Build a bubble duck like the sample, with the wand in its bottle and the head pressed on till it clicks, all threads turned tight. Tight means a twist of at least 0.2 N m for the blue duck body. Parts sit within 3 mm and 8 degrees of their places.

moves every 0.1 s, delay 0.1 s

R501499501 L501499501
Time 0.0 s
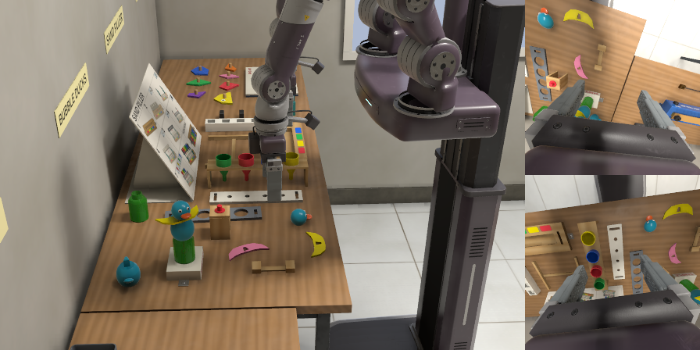C529 R513679655501600500509500400094e532555661 L501674554500600500509500400094e536558566

B504501495
B516502482
B531503466
B543504452
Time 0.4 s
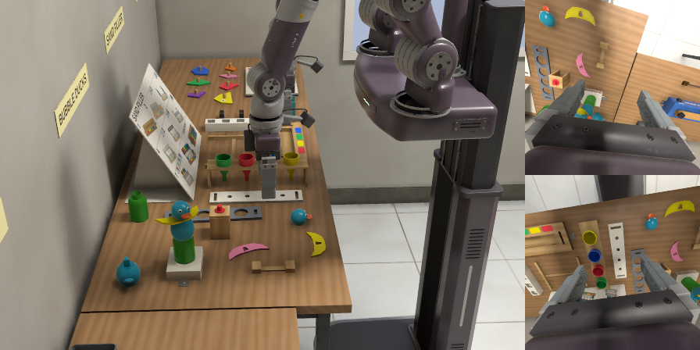C529 R511679657500600500506500400094e530555662 L497673557499600500506500400094e532558566

B551504443
B552504442
R501500501 L501499501 B549504446
B539503456
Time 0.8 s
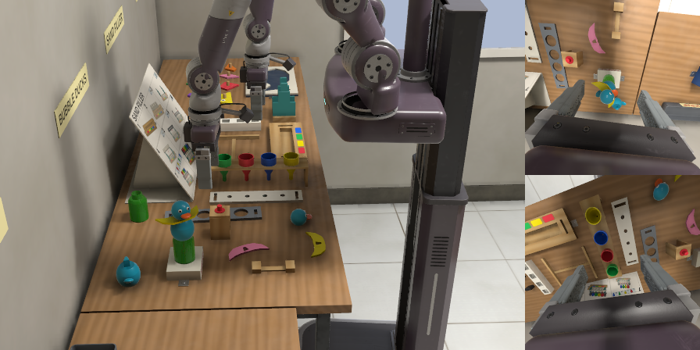C529 R493679667501600500490500400094e516555669 L463675570500600500490500401094e504558574

B524502472
hold
hold
hold
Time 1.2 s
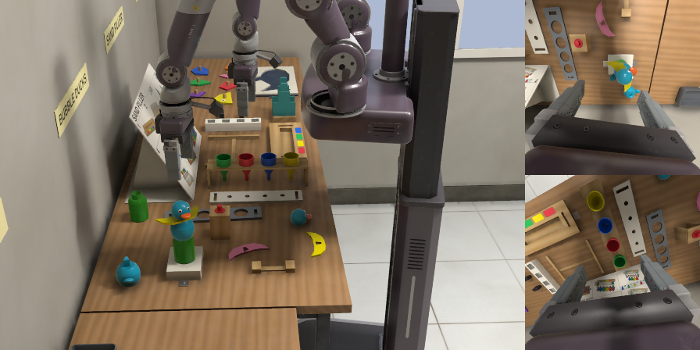C529 R488680672501600500483500401094e509555673 L451674578500600500483500401094e489557580

hold
hold
hold
hold
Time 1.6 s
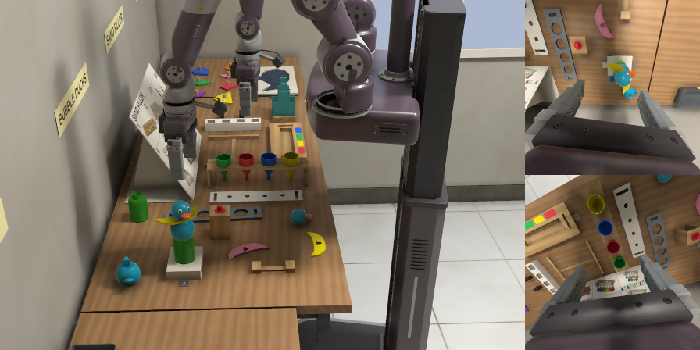C529 R489679672501600500483500401094e509555673 L452674578500600500483500401094e489558580

hold
hold
hold
L497503505500502500460
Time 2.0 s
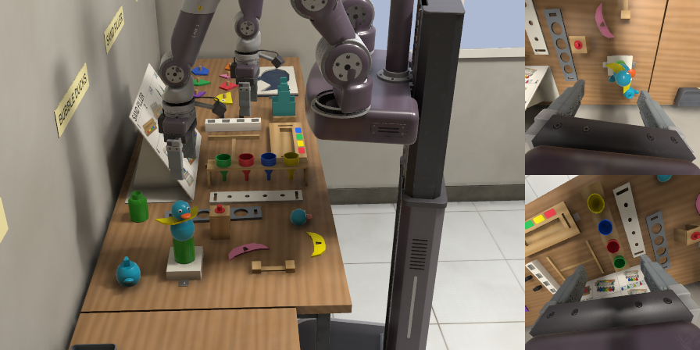C529 R489679672501600500483500401094e509555673 L452674578500600500483500401094e489558580

L491509511500503500460
L484516520500506500460
L479522528500508500488
L476526533500510500500
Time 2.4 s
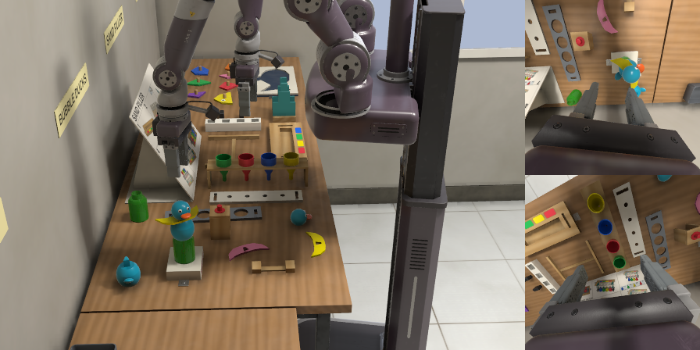C529 R488679672501600500483500401094e509555673 L447679584500600500477500403046e485561583

L474528535500510500500
L473529535500509501500
L472529535501509501500
L472529535501508501500
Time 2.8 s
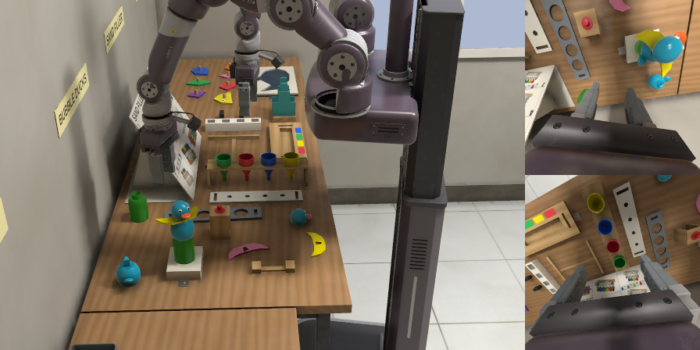C529 R488679672501600500483500401094e509555673 L436691598501600499464499407046e475574592

L472529535501508501500
L473528535500507501500
L473529535500507501500
L474528534501506501500
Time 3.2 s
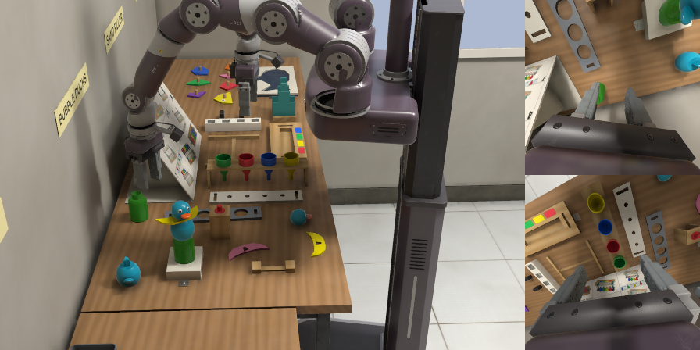C529 R488679672501600500483500401094e509555673 L424703613501600499454500411046e468591601

L475526532501505501500
L481519523501504501500
L488512515
L494505507
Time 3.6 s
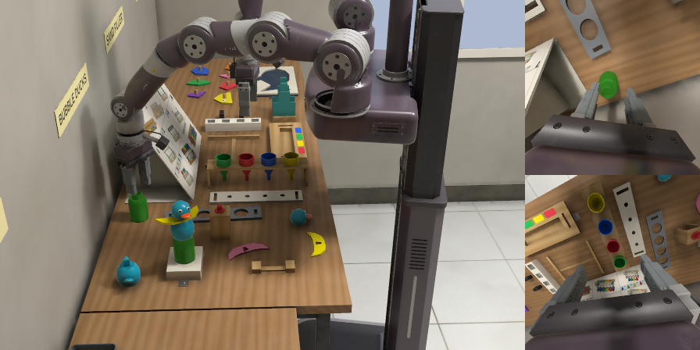C529 R488679672501600500483500401094e509555673 L415713624501600500448500414046e465610607

hold
L501499500500501501500
L501499500
hold
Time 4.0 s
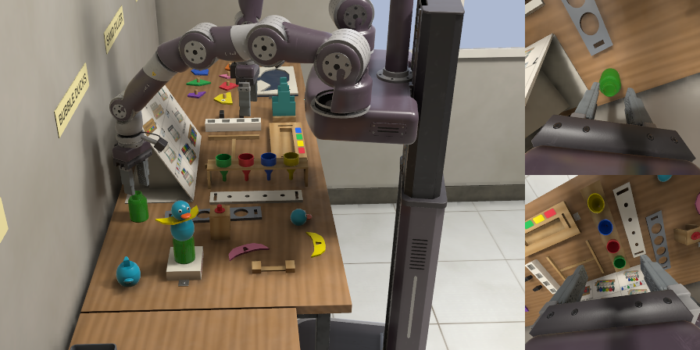C529 R489679672501600500483500401094e509555673 L414714625500600500447500415046e465614608

L500500501
L498506504
L497513506
L498518505
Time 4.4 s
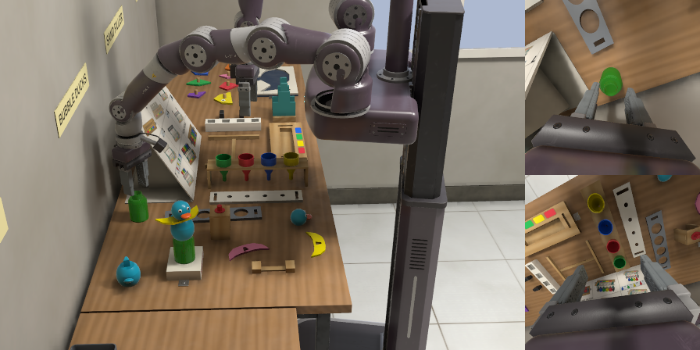C529 R489679672501600500483500401094e509555673 L413716626500600500447500415046e465616609

L499517502
L501511500
L501503499
hold
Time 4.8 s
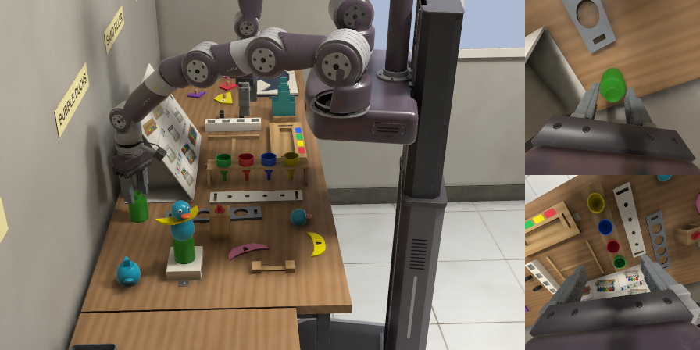C529 R488679672501600500483500401094e509555673 L412722627500600500447500415046e466625609

hold
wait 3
L502498500
hold
hold
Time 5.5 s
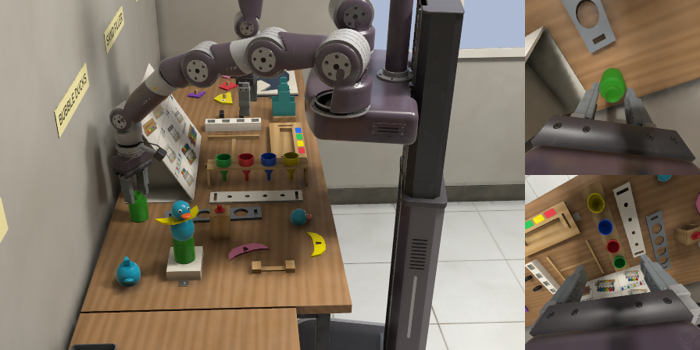C529 R488679672501600500483500401094e509555673 L412722627500600500447500415046e466625609

hold
L501499499500499500478
hold
hold
L502499500500500500495
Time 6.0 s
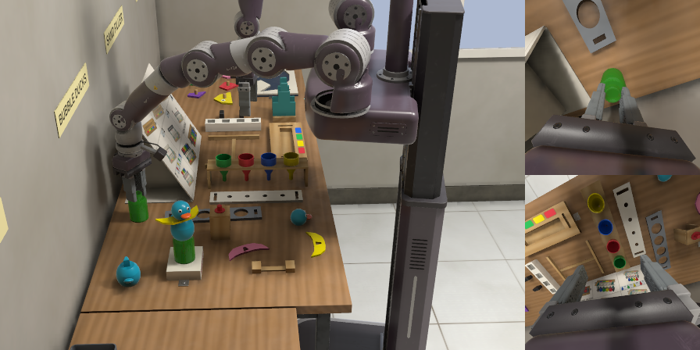C529 R489679672501600500483500401094e509555673 L412722627500600500448500415027e466625609

hold
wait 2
L501491500
L501482499
L503467499
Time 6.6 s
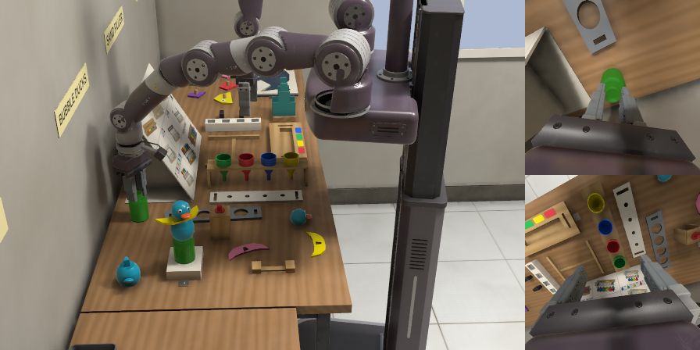C529 R488679672501600500483500401094e509555673 L413721627500600500448500415027e466623609

L509457498500501500500
L518451496
L528453494
L538463491500501499500
